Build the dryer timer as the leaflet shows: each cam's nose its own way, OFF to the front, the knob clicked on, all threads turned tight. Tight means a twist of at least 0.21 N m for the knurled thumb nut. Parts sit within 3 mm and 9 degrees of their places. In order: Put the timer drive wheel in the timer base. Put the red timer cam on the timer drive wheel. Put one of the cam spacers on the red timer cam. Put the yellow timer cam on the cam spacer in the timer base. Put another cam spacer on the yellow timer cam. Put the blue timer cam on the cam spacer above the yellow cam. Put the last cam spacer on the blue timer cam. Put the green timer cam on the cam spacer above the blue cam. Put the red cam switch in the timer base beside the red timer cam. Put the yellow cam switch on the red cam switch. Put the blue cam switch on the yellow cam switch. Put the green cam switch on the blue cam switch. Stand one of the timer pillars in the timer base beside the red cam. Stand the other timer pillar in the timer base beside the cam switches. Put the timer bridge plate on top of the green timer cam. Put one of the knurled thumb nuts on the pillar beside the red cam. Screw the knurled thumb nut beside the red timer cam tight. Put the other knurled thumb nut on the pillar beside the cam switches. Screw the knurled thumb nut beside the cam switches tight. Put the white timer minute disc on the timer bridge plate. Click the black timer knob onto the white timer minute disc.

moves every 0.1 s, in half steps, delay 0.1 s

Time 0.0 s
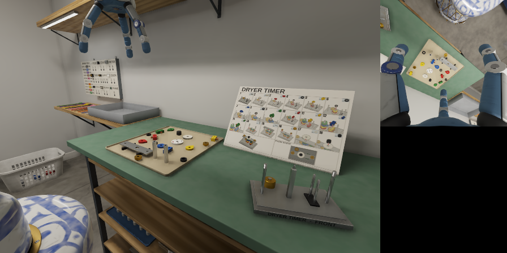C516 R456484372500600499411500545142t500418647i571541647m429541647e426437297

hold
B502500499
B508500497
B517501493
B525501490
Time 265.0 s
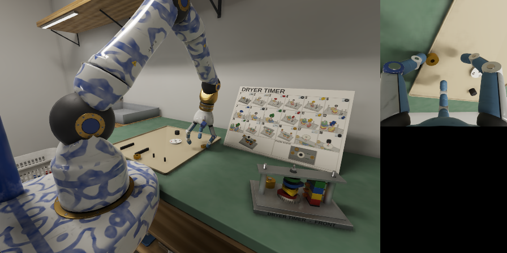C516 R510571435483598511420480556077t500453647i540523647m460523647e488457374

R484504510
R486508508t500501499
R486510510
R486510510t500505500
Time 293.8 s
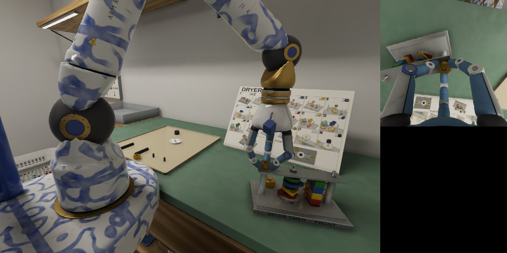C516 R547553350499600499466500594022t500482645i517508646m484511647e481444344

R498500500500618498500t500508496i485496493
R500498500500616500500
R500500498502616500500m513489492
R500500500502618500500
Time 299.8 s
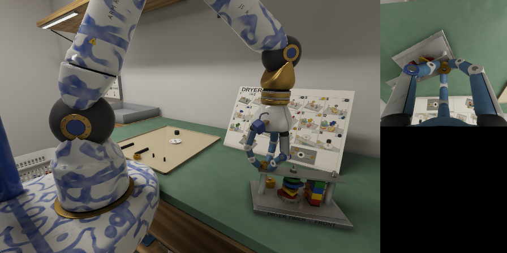C516 R547553349500600500476500597021t500483646i517508646m483510647e481444344

R500498500500616500500
R500498500500616500500
R500498500500614500500i479492489
R500498500500614500500
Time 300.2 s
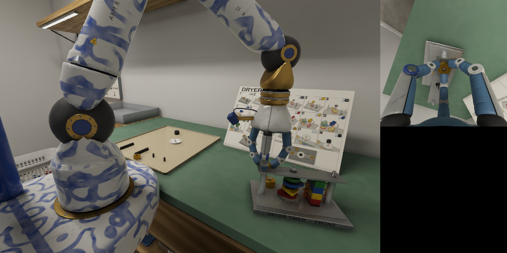C516 R547553350500600499568501574021t500483646i517508646m484510647e480444349

R500498500500616500500
R500498500500614500500
R500498500502614500500
R500498500502614500500
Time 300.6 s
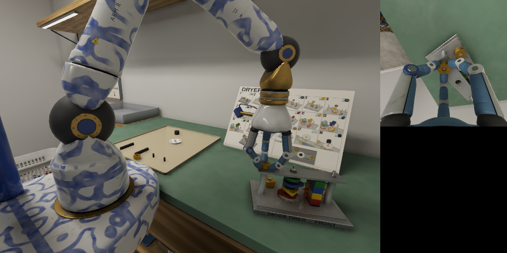C516 R547553350500600499600500506021t500483646i517508646m483510647e479445352

R500498500500616500500
R500498500500616500500i479493489m519487488
R500498500500614500500e499508532
R500498500500608500500i478495489m519486489
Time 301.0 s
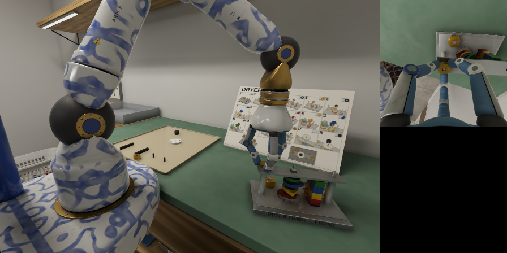C516 R547553350500600500560500420021t500483646i518507646m484511646e479446358

R500498500500568500500
Ri476497489m517483489
R500498500500504500500
Ri475498489m515481489
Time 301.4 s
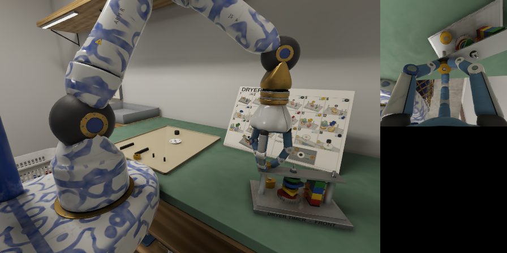C516 R547553350500600500534500406021t500483646i519507646m486513647e479447361

hold
Rm515480489
hold
hold
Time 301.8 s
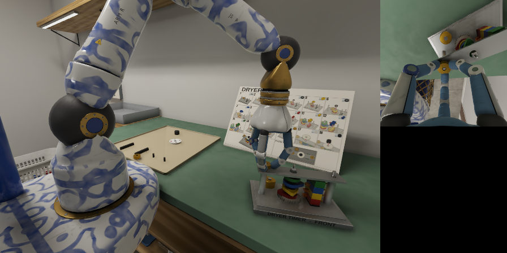C516 R547553350500600499534500406021t500483646i515512646m485512647e479447361

Ri480492489m514480489
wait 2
R500498502500504500500t500522487i472485481m523476480
R500498502500506500500t500527483i467481474m530473473
R500498502500508500500t500528482i466481473m530473472
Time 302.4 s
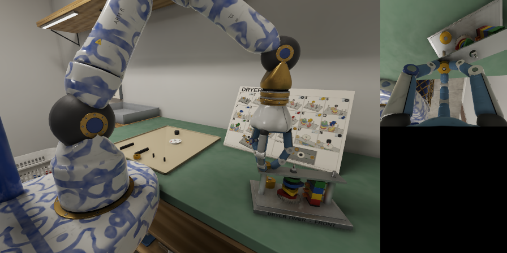C516 R547553350500600499533500406020t500483646i514512646m485511647e479447361

R500496502500512500500
R500496502500518500500i467481474m529472472
R500498502500526500500
R500498502500548500500
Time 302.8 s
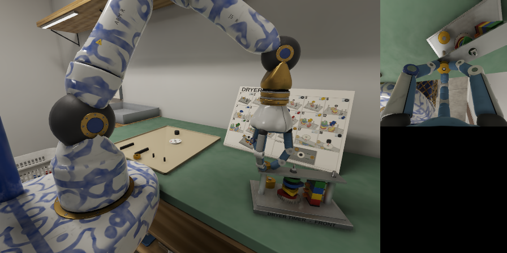C516 R547553350499600499524499403020t500483646i514512646m486511646e479447361

R500496502500568500500
R502496502500568500500
R502498502500558498500
R502498500500534498500i465480472m531486477
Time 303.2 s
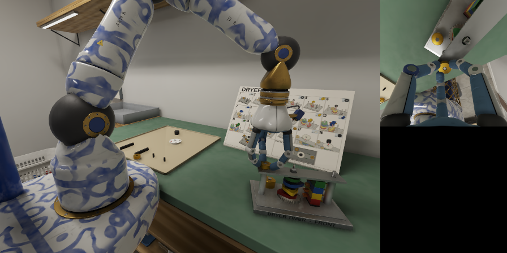C516 R547553350499600499480499402018t500485645i517511647m485496643e479448365

R498498496500514500500t500524485i465478471m525501485
Ri469478473
R492498494500502502500
hold
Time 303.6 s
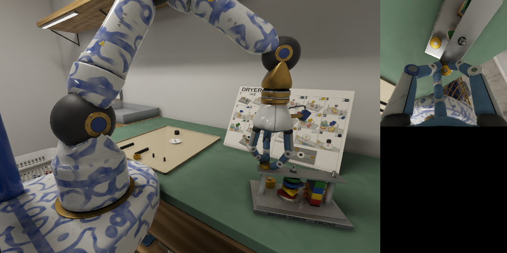C516 R548553351500600500470500404014t500487644i514511646m491490638e479449366

hold
R492500494500534500500t500521487i471480476m523502487
R492500494500566500500t500518490i474482481m520504491
R494500496500578502500t500516491i476485483m518505493
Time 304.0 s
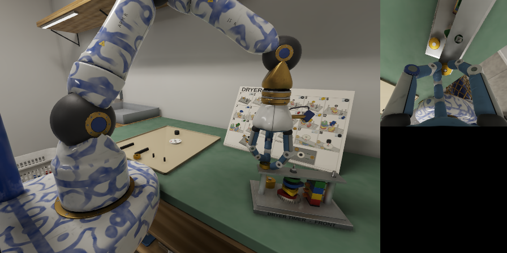C516 R548553351500600500454501411013t500487644i516508646m491490638e479449367

R494500496498574502500t500514492i476490485m516506494
R494500494498548502500t500512493i475494486m514506495
Rt500511494i474497487m513505496
Rt500510495i475499488m513506496
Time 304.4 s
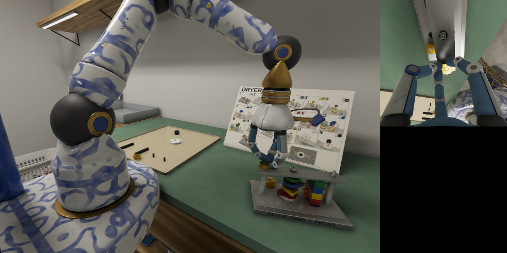C516 R549552351500600500422500437012t500488643i518503646m491492639e479451372

R492502494i475500488
Rt500512493i471498485m516504494
R492502494498504500500t500520487i463492475m525499485
R492502494498506500500t500521486i462492473m526499484
R492502494500508502500t500522486i461491473m527498483
R488502496500512502500i467488476
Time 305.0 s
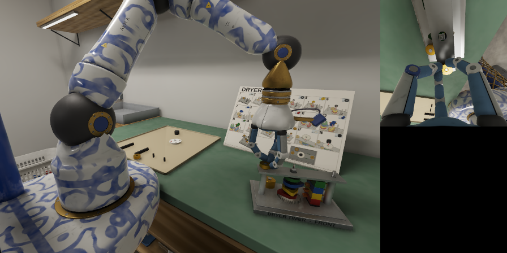C516 R549552351501600500421501439009t500490643i515502644m491492639e479452372

R488504496500518502500
R486506502500526504500t500518488
R488506502500546504500
R488506502500566504500
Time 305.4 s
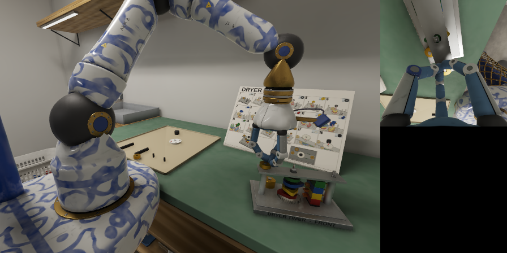C516 R549552350501600500411501454004t500492642i511497643m492494639e479453374

R488506502500566504500
R490508502500554502500t500519488m527495483
R490508502500532502500
hold
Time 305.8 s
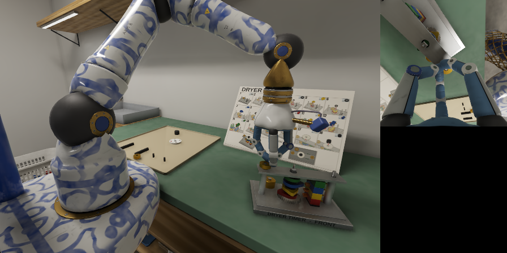C516 R549552350501600500400501493004t500493642i511494642m492495639e480455378

hold
Ri472494479m526493482
Rt500510494i480498487m518497490
R488508500500502504500t500493502i497508499m501507502
Rt500482504i511516504m486515506
Rt500481505i515520506m484516507
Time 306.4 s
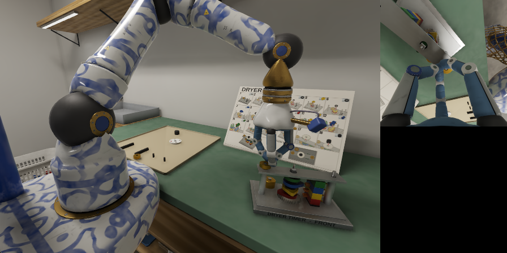C516 R549551350501600500400501498006t500492642i511493641m491495640e480456379

R494508502t500480505i515522506m485516507
Rt500493501i512517503m484518508
Rt500499500i502505501m482520509
R496506502i497500500m481522509
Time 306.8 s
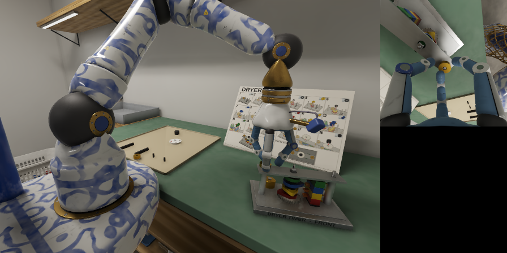C516 R548552350500600500400500499033t500471647i527515647m487501640e480456379

R496494502i496497499m478521509
R496484502i497498499m478522509
R498478500m493507503
R498478498i499499500m507495499
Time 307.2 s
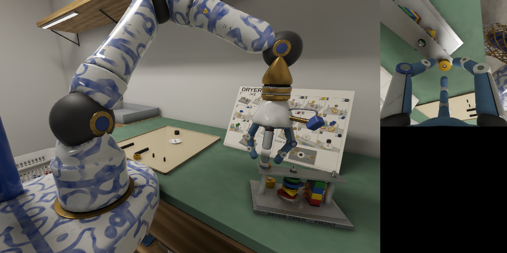C516 R548550350500600500400500498047t500473647i524514646m468521649e479455379

R500486500m510491497
R502492500m508492497
hold
hold
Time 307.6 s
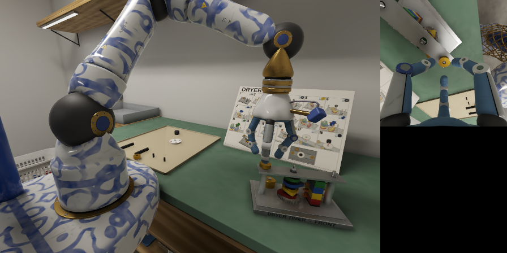C516 R548546350500600500400500499040t500473647i523514646m475515647e477454378

Rm501499500
hold
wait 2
R500500500500508500500
R498500500500520500500
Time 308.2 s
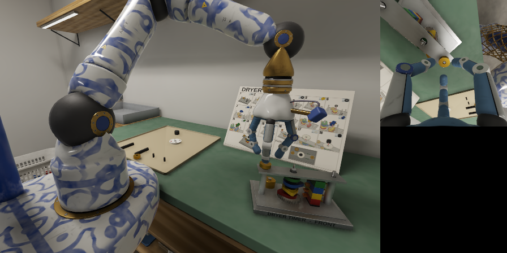C516 R548546350500600500400500501038t500473647i523513646m477513646e478454378

R498500500500536500500
R500500500500552500500e507530540
R500500498500558500500e511552560
R498502500500558502500e517574574
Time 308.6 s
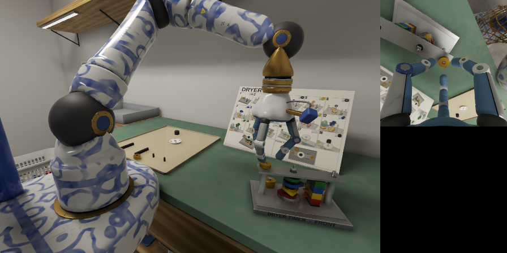C516 R548546350500600500407500536038t500473647i523513646m477513646e479461386

R498502498500554502500e534618593
R500500498500544500500e546650591
R502500500500534500500e557672567
R500500498500530500500e575702535
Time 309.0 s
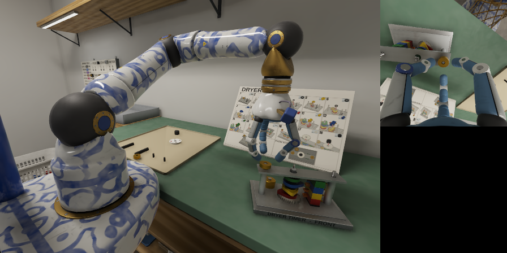C516 R547546350500600499425501566038t500473647i523513646m477513646e488492404

R500502498500522500500e576698501
R500506500502510502500e552624483
hold
R498502496
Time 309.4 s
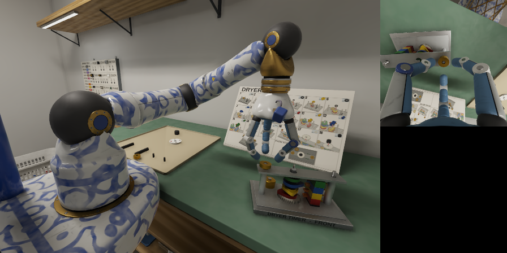C516 R547546350500600499432501573038t500473647i523513646m477513646e498519404

hold
hold
hold
hold
R500498500500452500500e474436514
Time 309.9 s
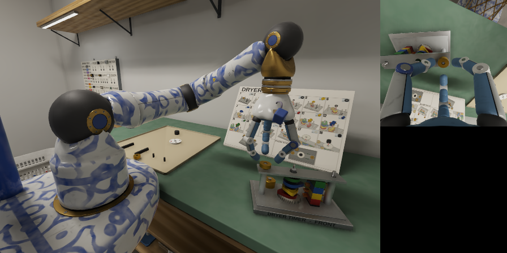C516 R547546349500600500432500573038t500473647i523513646m477513646e498519404

R500498498500404500500e448364517
R498500500500386498500e452378507
R500500502498382498500
R500498502498382498500
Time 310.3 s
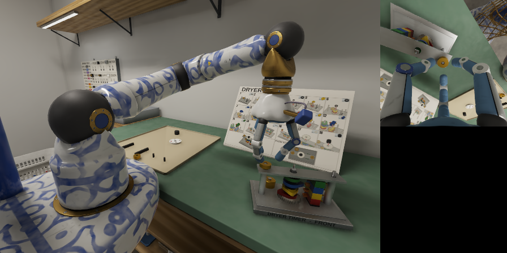C516 R547546349500600501403500524038t500473647i523513646m477513646e491499405

R500498500498382500500e486464494
R500498498498384500500
R500500500500384498500e486464492
R500500500500384498500
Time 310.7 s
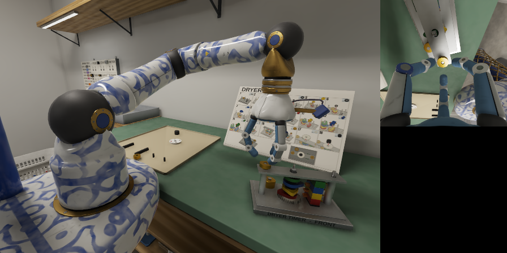C516 R547546349499600499420499440038t500473647i523513646m477513646e488489404

R500500500500386500500e488460486
R500498500500384500500
R500498500500386500500e486458482
R500498500500384500500
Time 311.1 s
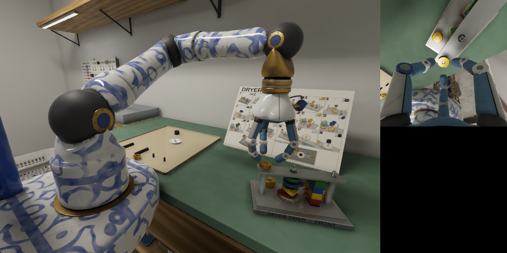C516 R547546349500600500497500400038t500473647i523513646m477513646e485480401

R500500500500384498500e486458476
R500500500500384498500
R500498500498394500500
R500498500498432500500e494476484
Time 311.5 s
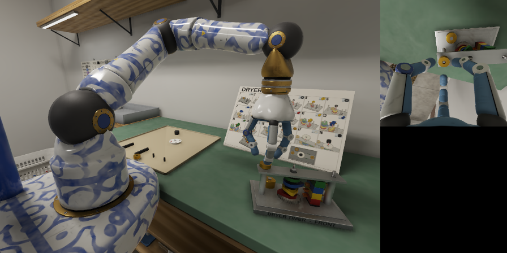C516 R547547350500600500581500442038t500473647i523513646m477513646e481468394

R500500500500476500500
R500500500
hold
hold
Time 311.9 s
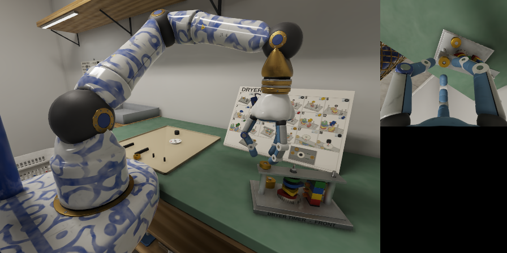C516 R547546349500600500592500460038t500473647i523513646m477513646e481467393

hold
Re496482486
Re487450456
Re483434434
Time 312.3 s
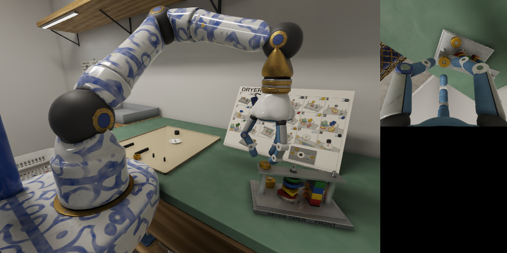C516 R547547349500600500591500459038t500473647i523513646m477513646e480466392

Re485436426
Re489444426
Re491452426
Re495460428
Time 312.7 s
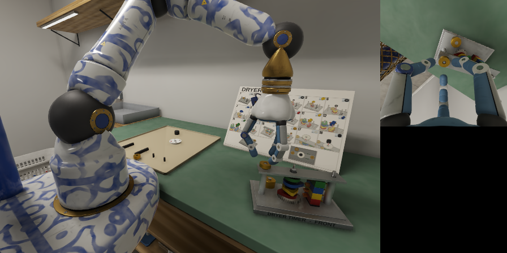C516 R547547349500600500591500459038t500473647i523513646m477513646e477450373

Re497468432
Re499474436
Re499482444
R500498500
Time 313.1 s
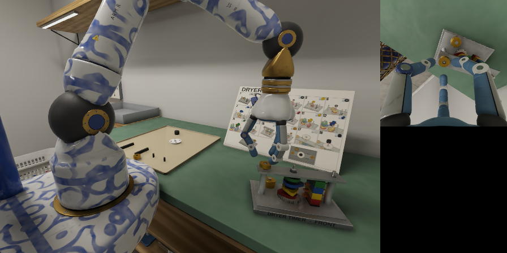C516 R547547349500600500591500459038t500473647i523513646m477513646e477444359

R500498500
hold
hold
R498508502
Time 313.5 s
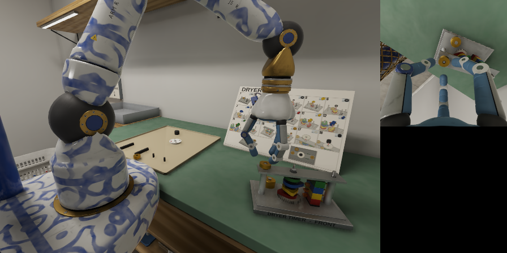C516 R547546349500600500591500459038t500473647i523513646m477513646e477444358

R498516504
R498520502
R500522500
R500520500
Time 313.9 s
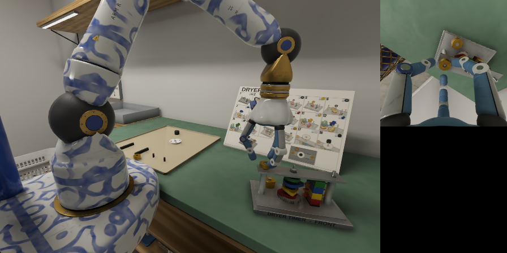C516 R547551350499600500591500459038t500473647i523513646m477513646e478445359

R500516500
R500508500
R500502500
hold
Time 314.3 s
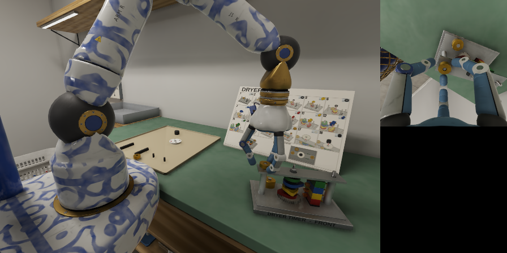C516 R547553350500600500591500459038t500473647i523513646m477513646e479446360

Rt500503500i498499500m502499500
Rt500505500i496498500m504498500
Rt500505500i496498500m504498500
Rt500505500i496498500m504498500
Rt500505500i496498500m504498500
Rt500505500i496498500m504498500
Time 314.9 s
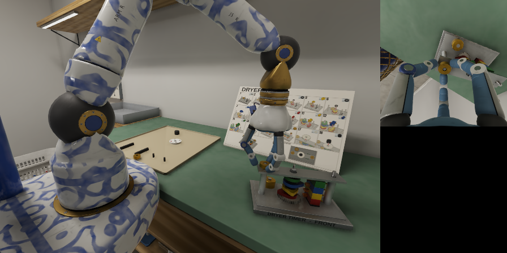C516 R547553350500600500591500459029t500478647i520511646m480511646e479446360

Rt500505500i500499500m504498500
Rt500501500i499499500m501499500
Rt500506497i492495496m508495496
Rt500510495i485492493m513492493
Ri485492492m514492492
Rt500510495i486493493
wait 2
R500498500500502500500t500514493i481490489m519489489
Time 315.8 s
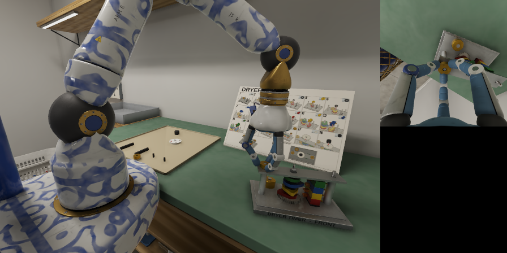C516 R547553350500600500591500459021t500483646i517510646m483510646e479446360

R500498500500506500500t500516492i478488487m522488487
R500500500500516500500t500516491
R500498500500530500500i478489487m522487486
R500498500500552500500i477490487
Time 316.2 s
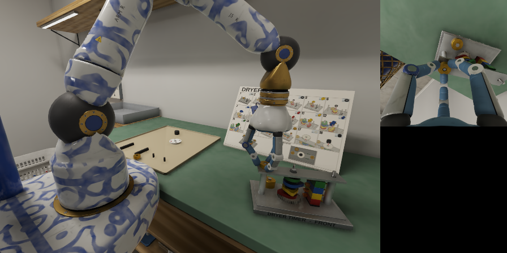C516 R547553350500600500587500451020t500484646i517508646m484511646e480446361

R500500502500570500500t500517491i475491486m522484485
R502498502500576500500t500519490i471492483m523481483
R502498502500572500500t500521488i467493480m524476479
R502498500500546498500t500522487i465495479m524472478
